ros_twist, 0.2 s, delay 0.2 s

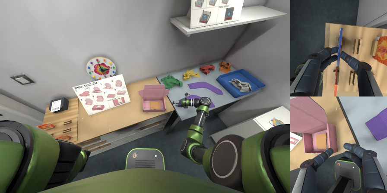R 534 -265 921, 36 45 -82, 4 -88 -47, 26, tips 0 -22 146, 12 21 147, -12 21 147. L 199 774 895, -9 24 -97, 94 35 0, 1, tips 0 10 145, 12 -8 147, -12 -8 146. Base. Camera 103 2 1686, 55 1 -83, 1 -100 0

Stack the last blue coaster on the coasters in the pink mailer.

right_twist: {linear: {x: 0.000, y: 0.000, z: 0.000}, angular: {x: 0.00, y: 0.00, z: 0.00}}
right_gripper: {position: 0.026}
right_thumb: {thumb_x: 0.000, thumb_y: 0.000, thumb_z: 0.000}
right_index: {index_x: 0.000, index_y: 0.000, index_z: 0.000}
right_middle: {middle_x: 0.000, middle_y: 0.000, middle_z: 0.000}
left_twist: {linear: {x: 0.049, y: -0.022, z: 0.119}, angular: {x: 0.02, y: -0.08, z: -0.07}}
left_gripper: {position: 0.000}
left_thumb: {thumb_x: 0.000, thumb_y: 0.000, thumb_z: 0.000}
left_index: {index_x: 0.000, index_y: 0.000, index_z: 0.000}
left_middle: {middle_x: 0.000, middle_y: 0.000, middle_z: 0.000}
cmd_vel: {linear: {x: 0.000, y: 0.000}, angular: {z: 0.00}}
